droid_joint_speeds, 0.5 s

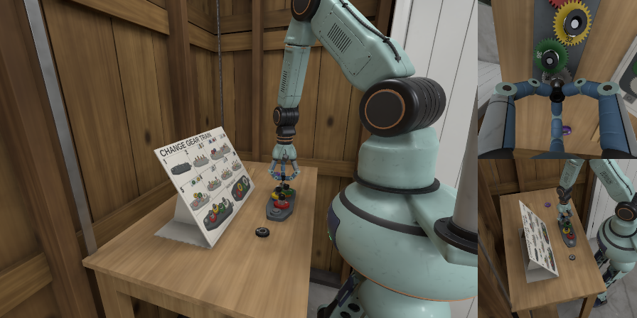R joints 43 35 128 12 15 -35, 272 -261 65, 0 1 -100, 95 -32 0, 18, tips 0 -17 131, 15 8 131, -15 8 132. Torso joints 319. Base. Camera 154 580 404, 33 -90 -29, -94 -34 -2

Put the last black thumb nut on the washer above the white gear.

[0.00, 0.07, -0.01, 0.05, -0.05, -0.05, 0.98, 0.000, 0.000, 0.000, 0.000, 0.000, 0.000, 0.000, 0.000, 0.000, 0.000, 0.000, 0.000, 0.000]
